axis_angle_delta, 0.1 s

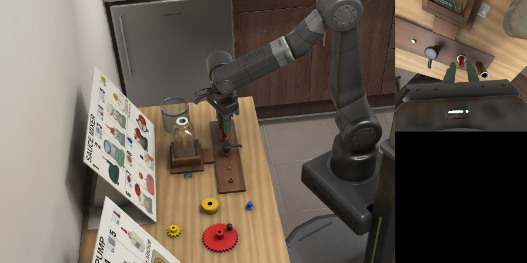R 281 347 65, -1 0 -100, 100 0 -1, 26. Base. Camera -933 1049 1278, 67 -34 -66, -50 -86 -7

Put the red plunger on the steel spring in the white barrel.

position: 0.0 0.0 -0.8; rotation: 0.88 -0.43 -0.20 0.1
base: 0.0 0.0 0.0
